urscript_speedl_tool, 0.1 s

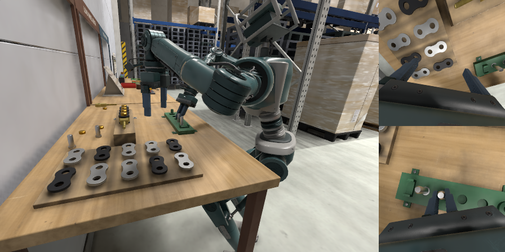R -44 259 874, -38 86 -34, -68 -1 73, 16. L -109 144 581, 1 100 1, 28 -1 96, 110. Base. Camera 307, 1 33 94, 100 -4 0

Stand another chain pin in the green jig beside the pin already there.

speedl(in_tool([0.010, 0.000, -0.017, 0.00, 0.00, 0.00]), a=5) # right
rq_move(167) # right
speedl(in_tool([0.097, 0.004, 0.013, -0.02, 0.24, 0.35]), a=5) # left
rq_move(93) # left
set_base([0.000, 0.000, 0.00])
